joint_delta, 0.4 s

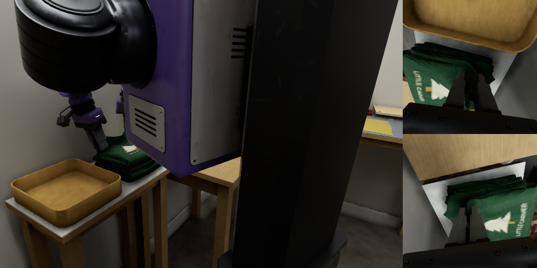R joints 97 2 47 53 -20 -79 -54, 573 -31 824, -18 12 -98, -93 -36 12, 9. L joints 125 -15 2 89 -155 45 84, 525 95 824, -3 -26 -97, 93 36 -12, 21. Torso joints 733. Base. Camera -268 323 1149, 72 -60 -34, -63 -78 4

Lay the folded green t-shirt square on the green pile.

R492488503471494511485539 L499502495496510473495527
